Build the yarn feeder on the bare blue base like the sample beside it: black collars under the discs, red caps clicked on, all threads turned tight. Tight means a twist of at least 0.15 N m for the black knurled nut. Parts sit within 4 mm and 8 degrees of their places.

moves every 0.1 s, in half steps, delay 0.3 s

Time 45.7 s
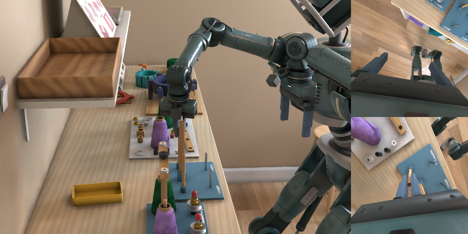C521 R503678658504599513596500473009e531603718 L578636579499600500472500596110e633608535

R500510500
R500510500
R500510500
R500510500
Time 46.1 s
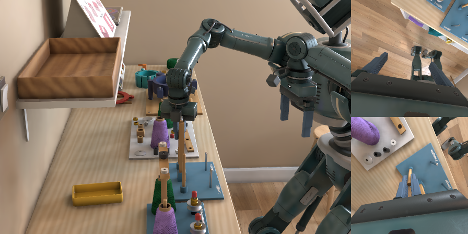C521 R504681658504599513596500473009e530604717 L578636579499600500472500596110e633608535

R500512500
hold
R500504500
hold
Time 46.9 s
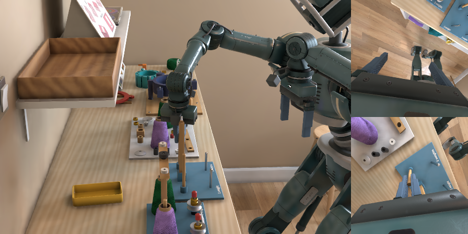C521 R504683658504599513596500473009e530606717 L578636579499600500472500596110e633608535

R499502502500500500512
hold
hold
R500500500
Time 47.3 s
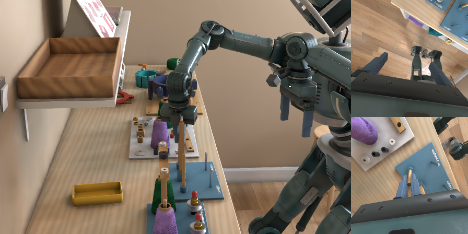C521 R504683658504599513596500473009e530606717 L578636579499600500472500596110e633608535

R500486500
R500464500e506476501
R500444509
R496430528
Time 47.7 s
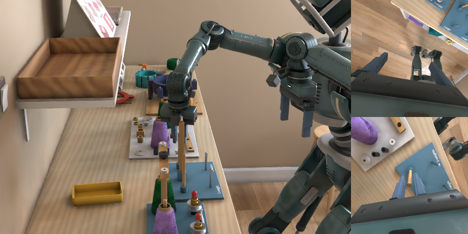C521 R503684658504599513596500473021e530606717 L578636579499600500472500596110e633609535

R492434555497500501500
R489452583496498500500
R486474600496498500540
R484488603496498500540
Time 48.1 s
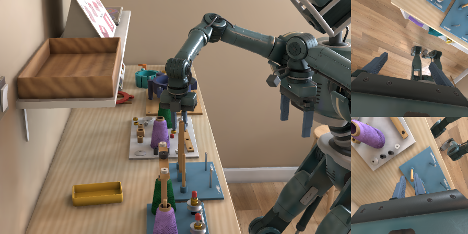C521 R503671662503599513596500473021e531600720 L578636579499600500472500596110e633608535

R485498606496498500540e526502590
R485504606497498501500
R485508606497500501500
R483510605497500501500
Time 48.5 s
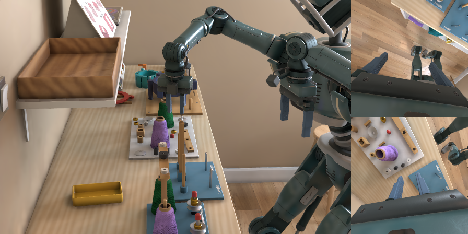C521 R500666683503600509597500474038e535597740 L578636579499600500472500596110e633608535

R484508603497498501500
R485508606496498503500e539520570
R485510606495498502500e539528565
R485510606e539542562
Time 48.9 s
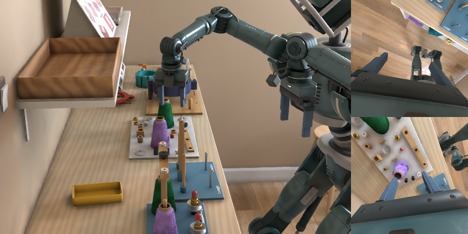C521 R496667706502600506597500475064e542600758 L578636579499600500472500596110e633609535

R485510606497498501500e537538553
R483508605497498501500
R485510601497498501500
R486518595497500501500
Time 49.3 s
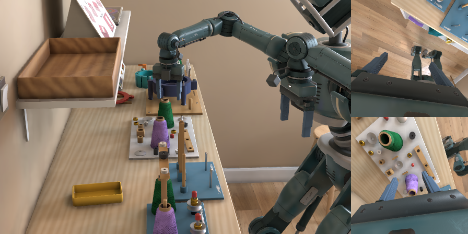C521 R493669729501600503597500476064e550607773 L578636579499600500472500596110e633608535

R488526576497500501500
R492530544
R497526519
R499514506
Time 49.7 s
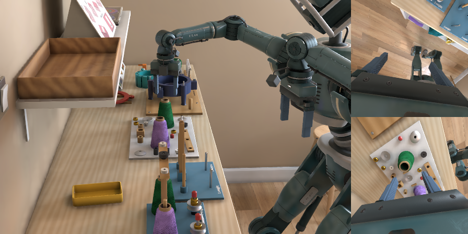C521 R490672750500600500597500477064e558613781 L578636579499600500472500596110e633609535

R499506502
hold
R501502498
hold
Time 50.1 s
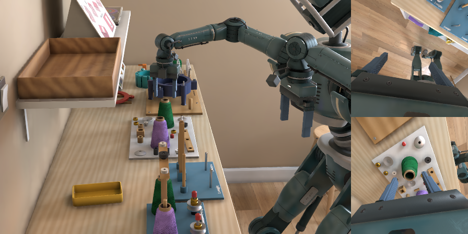C521 R489677754500600500597500478064e559615782 L578636579499600500472500596110e633608535

hold
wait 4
R500520500
R498540499
R498546499
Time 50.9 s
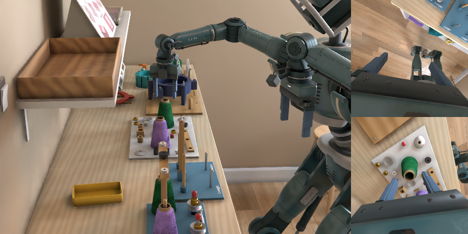C521 R489677754500600500597500478064e559615782 L578636579499600500472500596110e633608535

R498538499
R500520500
R500506500
hold
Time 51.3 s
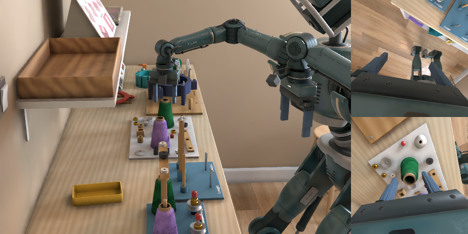C521 R489684754500600500597500477064e558617782 L578636579499600500472500596110e633608535

R500500500500500500476
hold
hold
hold
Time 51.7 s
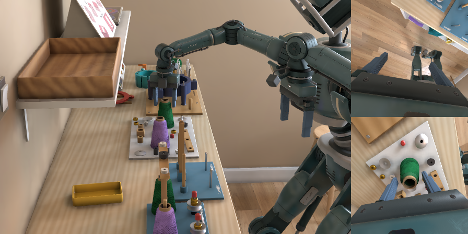C521 R489686754500600500597500478064e558617782 L578636579499600500472500596110e633608535

hold
hold
hold
R500500500500500500504
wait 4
R504480493
R510460482
R521450457
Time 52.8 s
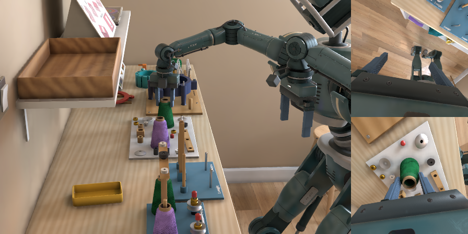C521 R489686754500600500597500477047e558617782 L578636579499600500472500596110e633608535

R533450432
R542456416500502500500
R543462410
R541464406
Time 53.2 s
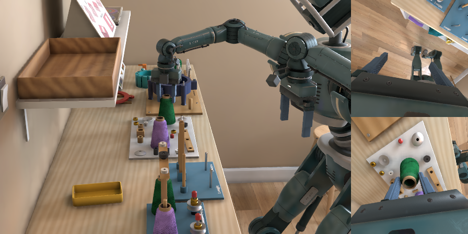C521 R491680749500600500597500477047e559616782 L578636579499600500472500596110e633608535

R534464405
R526464403500502500500
R518464400e462464454
R514464400498502499500e461460446
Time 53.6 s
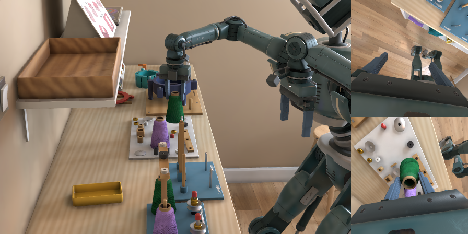C521 R500671731500600500597500477047e557613780 L578636579499600500472500596110e633608535

R509462400e460462439
R503462399e459464429
R501464400500502500500
R496462400
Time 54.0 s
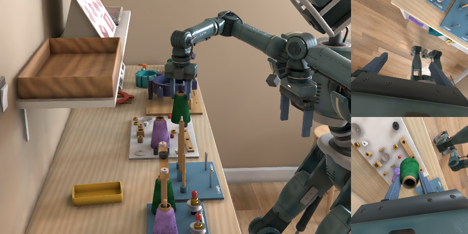C521 R505663709500600500597500475047e549606771 L578636579499600500472500596110e633608535

R495464401
R493464400
R493466400499502502500
R495472406e487478413
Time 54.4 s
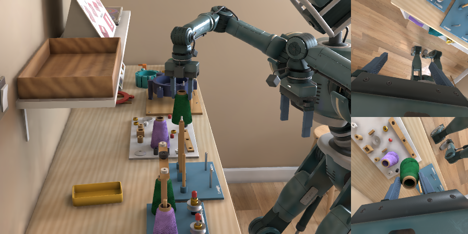C521 R505655688500600500597500474047e540598754 L578636579499600500472500596110e633608535

R496482416
R495500443
R499518470
R499518490
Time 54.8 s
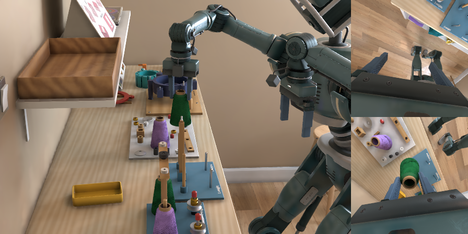C521 R504648667500600500596500473047e535594735 L578636579499600500472500596110e633608535

R499510497
hold
hold
hold
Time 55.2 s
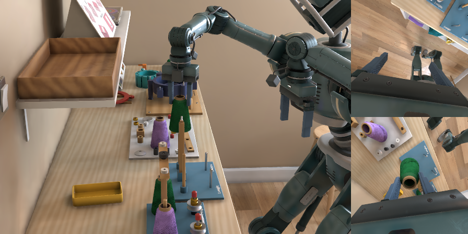C521 R503650658500600500596500473047e534594727 L578636579499600500472500596110e633609535

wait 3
R503522499
R504548497
R501574498
R500586500
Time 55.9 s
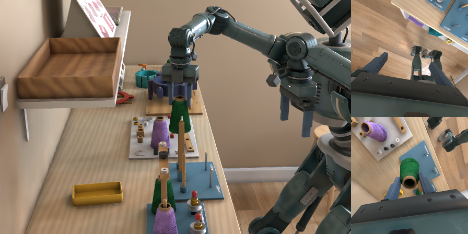C521 R503651658500600500596500473047e534595727 L578636579499600500472500596110e633609535

R500586500
R500578500
R500560500e492522493
R500542500e496512495
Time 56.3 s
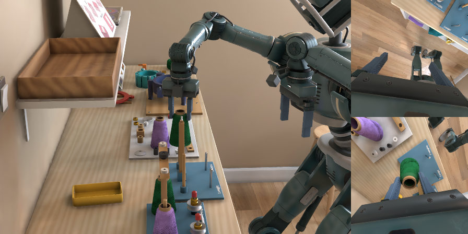C521 R504662658500600500596500473047e532601727 L578636579499600500472500596110e633609535

R500522500
R500510500
hold
hold
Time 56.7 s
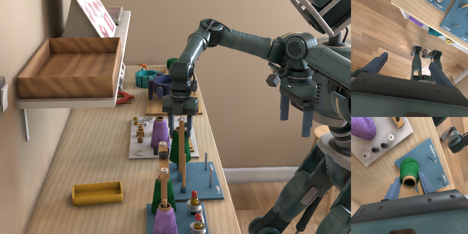C521 R504677658500600500596500473047e530606727 L578636579499600500472500596110e633608535

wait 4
R500502500
R498504499
R498508499
R500510500
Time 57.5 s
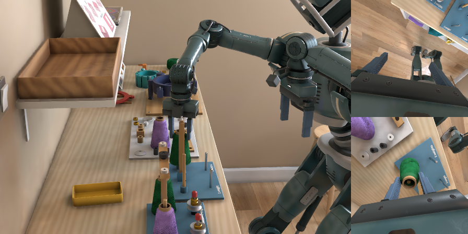C521 R504680658500600500596500473047e530607727 L578636579499600500472500596110e633608535

R500510500
R500510500
R500510500
R500510500
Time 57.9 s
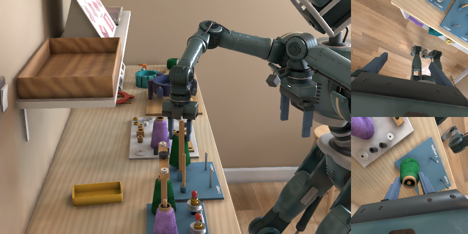C521 R504681658500600500596500473047e529607726 L578636579499600500472500596110e633608535

R500508500
R500508500
R500508500
R500510500
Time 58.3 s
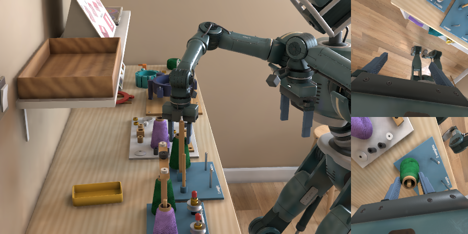C521 R504683658500600500596500473047e529608726 L578636579499600500472500596110e633608535

R500510500
R500510500
R500506500
hold
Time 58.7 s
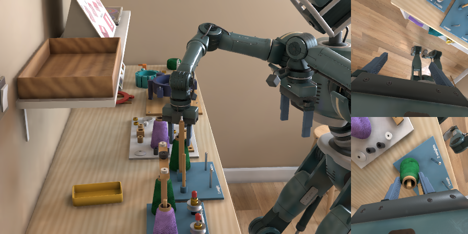C521 R504685658500600500596500473047e529609726 L578636579499600500472500596110e633608535

hold
hold
hold
hold
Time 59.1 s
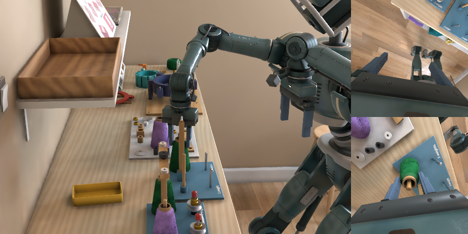C521 R504686658500600500596500473047e529610726 L578636579499600500472500596110e633608535

R500500500
hold
hold
hold
R500500500500500500511
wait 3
R500492500
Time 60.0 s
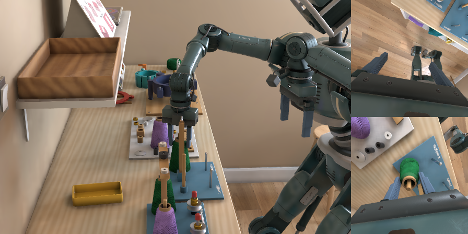C521 R504686658500600500596500473053e529610726 L578636579499600500472500596110e633608535

R500472500
R500454504
R497444514
R488448534
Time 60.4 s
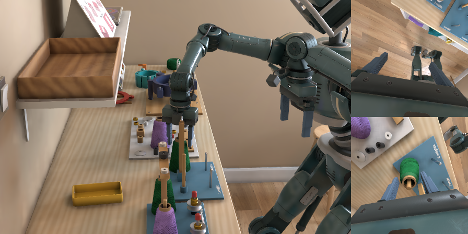C521 R504685658500600500596500473058e529610726 L578636579499600500472500596110e633608535

R474464563
R464480590501498498506
R460490601501496498500
R460494601500496500500
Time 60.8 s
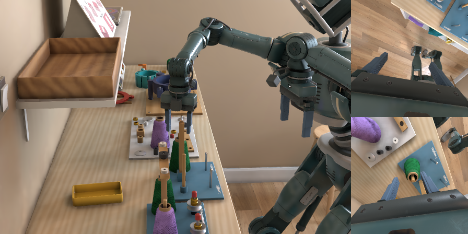C521 R502674663499600500596500473058e530605730 L578636579499600500472500596110e633608535

R460496601500496500500e521502562
R461498600
R462504593500498500500
R468514578
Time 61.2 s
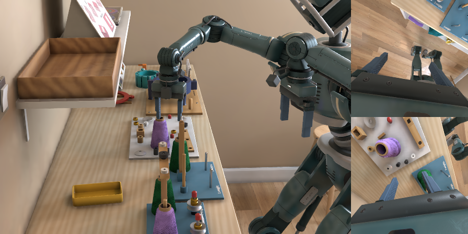C521 R493672684500600500597500476064e534606745 L578636579499600500472500596110e633608535

R481524551502498501500
R490524526
R496516507
R497508501500500500500
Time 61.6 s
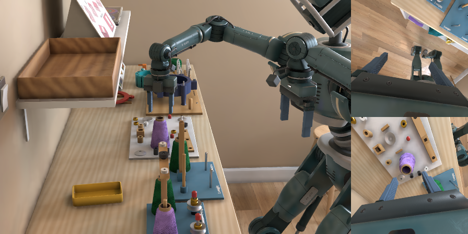C521 R486674702500600499597500477064e538608756 L578636579499600500472500596110e633608535

hold
hold
R501500498
hold
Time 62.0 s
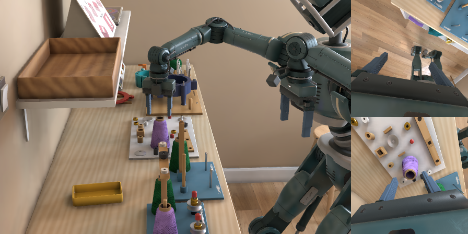C521 R485677704500600500597500478064e538610757 L578636579499600500472500596110e633608535

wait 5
R502522501
R504544502
R502550501
R500538500
R500522500
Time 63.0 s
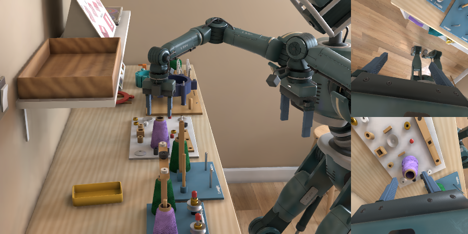C521 R485678704500600500597500478064e538610757 L578636579499600500472500596110e633608535

hold
hold
R500500500500500500476
hold
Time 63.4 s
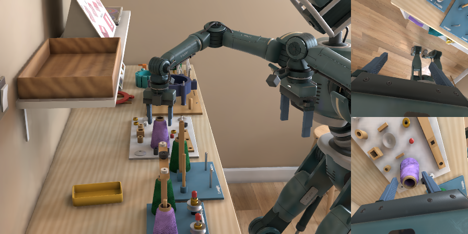C521 R485687704500600500597500478064e537614757 L578636579499600500472500596110e633608535

hold
hold
hold
hold
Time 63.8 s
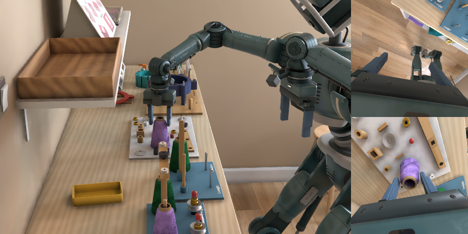C521 R485687704500600500597500478051e537614757 L578636579499600500472500596110e633608535

hold
R500500500500500500504
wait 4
R502476496
R507452492
R525434475500496500500e507464499
R545428456500494500500
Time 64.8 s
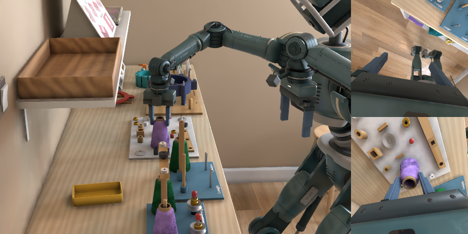C521 R486686704500600500597500478047e537614757 L578636579499600500472500596110e633608535

R558434441500492500500
R565448433500492500500
R569460429500492500500
R573466426500492500500
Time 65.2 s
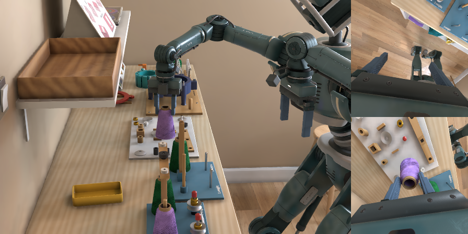C521 R492672698499600500598501481047e538608757 L578636579499600500472500596110e633608535

R575472422501492498500e493470459
R572474423499492497500e494466453
R571476421498492499500e492472448
R568474419500492500500e490476440
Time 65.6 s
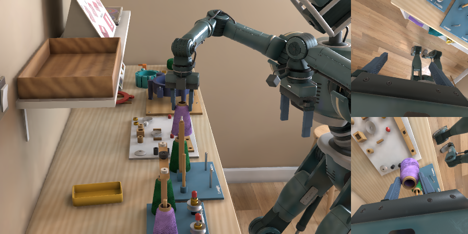C521 R507664682499600500599501486047e538602752 L578636579499600500472500596110e633608535

R559474414500492500500e491476429
R549470408498492499500e493476421
R535470403498492499500e496480411
R516470401500492500500
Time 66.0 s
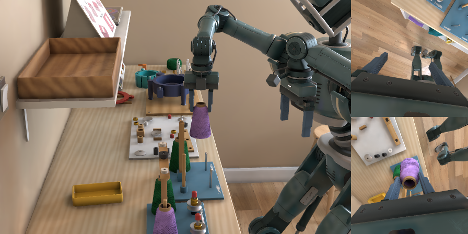C521 R522658665500600501600500492047e536596740 L578636579499600500472500596110e633608535

R488470402500492500500
R463472406500492500500
R442476415497492501500
R428480424497490501500
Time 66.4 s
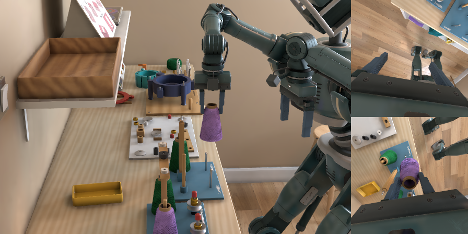C521 R528652644500600501600500499047e535591721 L578636579499600500472500596110e633608535

R426486432499492502500
R432496437500494500500
R451510457
R471522477501498503500
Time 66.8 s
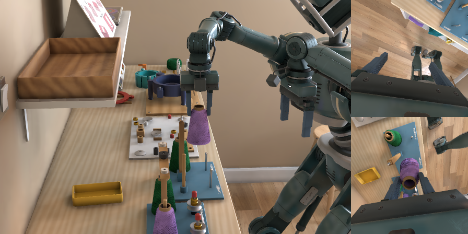C521 R515647626501600500600499505047e536594701 L578636579499600500472500596110e633608535

R485520494
R494512499
hold
hold
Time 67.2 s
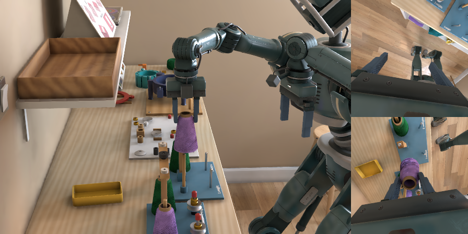C521 R507650618500600500600500507047e540601685 L578636579499600500472500596110e633608535

R499500502
hold
hold
hold
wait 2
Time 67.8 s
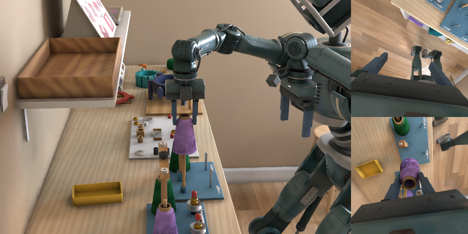C521 R506651618500600500600500507047e540601685 L578636579499600500472500596110e633608535

R502522501
R502548501
R499574502
R499586502
R500588500
R500578500
